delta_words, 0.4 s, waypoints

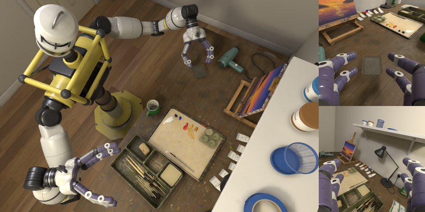R -301 871 28, 100 7 7, 9 -28 -96, 202, tips 29 -117 235, 29 116 235, -29 116 235, -29 -116 235. L 147 1187 766, 17 59 -79, -98 0 -21, 102, tips 29 65 234, 29 -63 234, -29 -63 234, -29 64 234. Camera 2075, -10 93 35, 99 11 0

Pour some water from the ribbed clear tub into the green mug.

R right 0 tipaway 0 L right 1 down 28 near 8 tipaway 0 close 4t500498501i500501501m500501501r500498501
